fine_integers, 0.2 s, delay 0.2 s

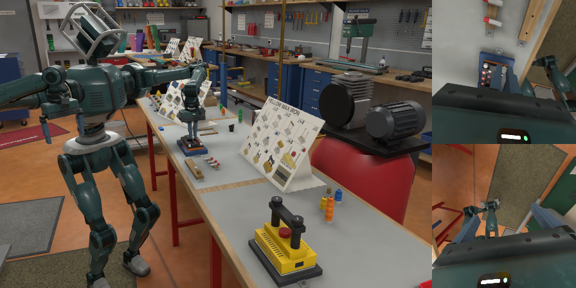R 358 -333 232, 0 0 -100, 0 -100 0, 110. L 451 205 105, 0 0 -100, -50 -87 0, 10. Base. Camera 1484 -847 622, -61 71 -36, 76 65 -1
35759,-33294,23195,-31379,14,-3,11000,45068,20464,10515,-30341,8113,70,1039,0,0,0

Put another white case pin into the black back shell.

35745,-33291,23176,-31393,14,-9,11000,36914,28834,10245,-30328,8110,214,0,17,-1,-1
